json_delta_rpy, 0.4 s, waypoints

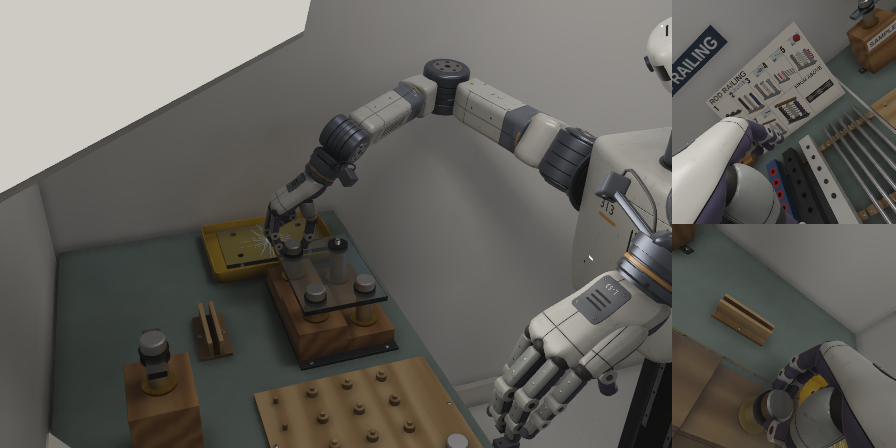R 552 -369 923, 0 1 -100, 100 -7 0, 26, tips 15 26 124, 24 67 126, 6 66 125, -10 43 56, -22 42 51. L 460 305 1135, 0 0 -100, -100 0 0, 96, tips 15 12 123, 21 -106 124, 4 -106 125, -13 -107 122, -28 -104 102. Base. Camera 798 692 1596, -26 -83 -50, -96 30 0

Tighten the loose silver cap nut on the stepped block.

{"right": {"position": {"x": 0.5, "y": 1.9, "z": 0.0}, "rotation": {"roll": -0.5, "pitch": 0.0, "yaw": -52.0}, "grip": 0.12, "thumb": {"thumb_x": 3.8, "thumb_y": 16.8, "thumb_z": -4.7}, "index": {"index_x": -0.9, "index_y": -9.9, "index_z": -2.3}, "middle": {"middle_x": 0.2, "middle_y": -6.8, "middle_z": -2.3}, "ring": {"ring_x": -0.3, "ring_y": -0.6, "ring_z": 0.3}, "little": {"little_x": 0.7, "little_y": -0.8, "little_z": 0.7}}, "left": {"position": {"x": -0.2, "y": 0.8, "z": -0.1}, "rotation": {"roll": -0.1, "pitch": 0.0, "yaw": 0.0}}, "base": {"forward": 0.0, "left": 0.1, "turn_left": 0.0}}
